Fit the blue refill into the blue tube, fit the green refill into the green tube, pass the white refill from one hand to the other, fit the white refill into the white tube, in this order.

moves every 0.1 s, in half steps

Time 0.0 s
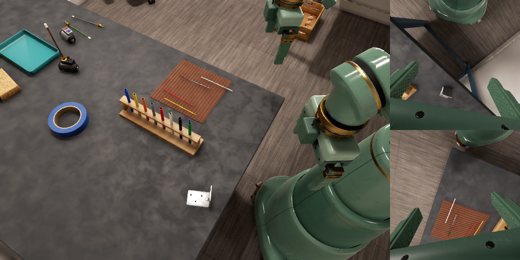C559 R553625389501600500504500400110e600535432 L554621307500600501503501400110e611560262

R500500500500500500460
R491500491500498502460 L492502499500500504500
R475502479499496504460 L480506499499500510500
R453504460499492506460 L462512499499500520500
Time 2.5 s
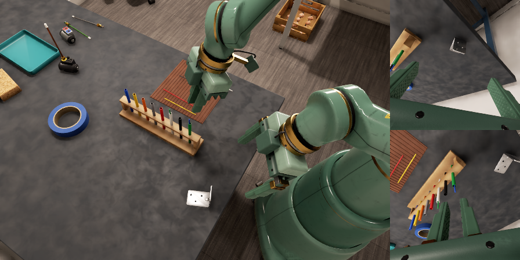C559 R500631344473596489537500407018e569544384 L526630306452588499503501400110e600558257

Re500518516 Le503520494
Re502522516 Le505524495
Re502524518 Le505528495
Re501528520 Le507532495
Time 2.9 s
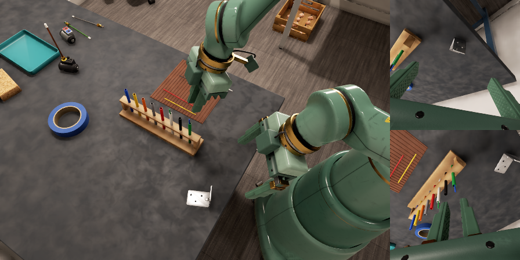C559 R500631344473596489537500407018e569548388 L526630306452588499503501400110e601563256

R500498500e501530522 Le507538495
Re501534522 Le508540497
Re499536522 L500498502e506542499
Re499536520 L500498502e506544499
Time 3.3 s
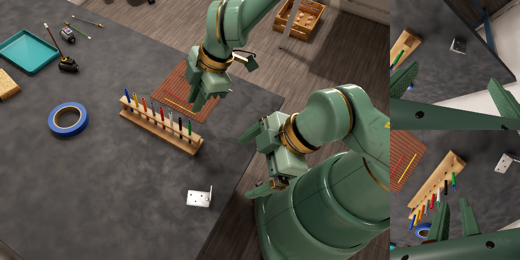C559 R500630344473596489537500407018e569555393 L526630306452588499503501400110e602572255

Re497536521 Le506546501
Re496536519 Le506546503
Re496536517 Le505546505
Re496536515 Le505544505
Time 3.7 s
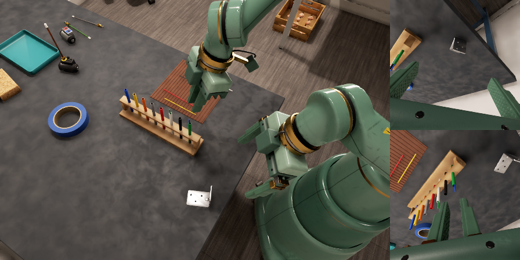C559 R500630344473596489537500407018e568563397 L525630306452588500503501400110e603581255

Re494534515 Le503544508
Re494534513 Le503544510
Re494534513 Le503544510
Re494534513 L500500500e501544512
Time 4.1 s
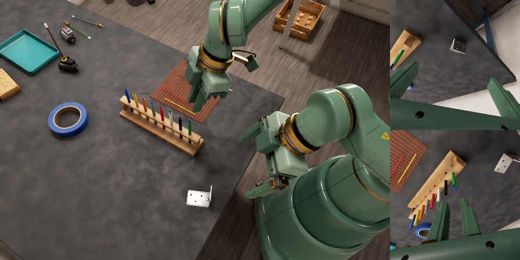C559 R500630344473596489537500407018e567570400 L526630306452588499503501400110e604590257

Re491534511 Le502544514
Re491532509 L500500502e502542514
Re493528509 Le500536514
R502500500e493522507 Le500530512
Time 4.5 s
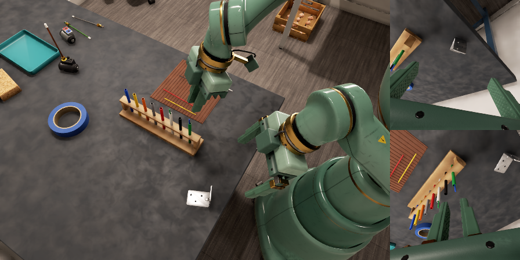C559 R500630344473596489537500407018e566576402 L526630306452588499503501400110e605599260

Re495518505 L500502500e499522510
Re494514503 Le501518508
R500502500
Re498506502 Le500508504
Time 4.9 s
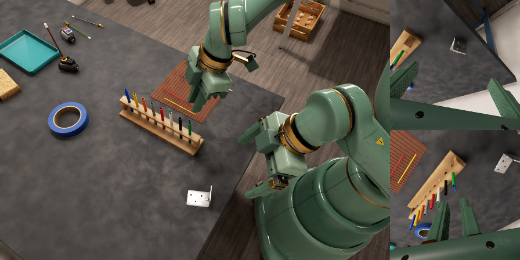C559 R500630344473596489537500407018e565579403 L526630306452588499503501400110e605603261

hold
hold
hold
hold
R502500498499504504500 L500500484
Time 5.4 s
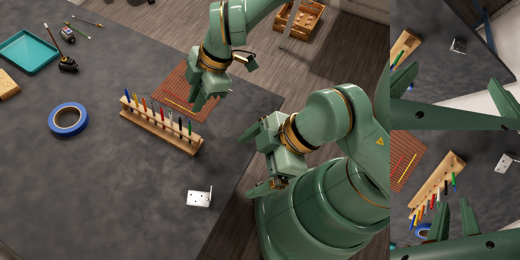C559 R500631344473596489537500407018e565580403 L526630306452588499503501400110e605604262

R504500498497510510500 L502500466
R508500497496516517500 L503500447
R510498497495522523500 L504500439
R510498499495524525500 L503500445
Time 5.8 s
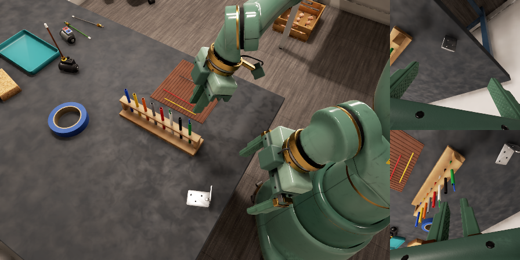C559 R501630344461592491527501404018e569583404 L526630297452588499503501400110e607604255

R510498497493526527500 L503500459e506500465
R510498499493524527500 L501500478
R510498499495522525500
R508498499496518519500
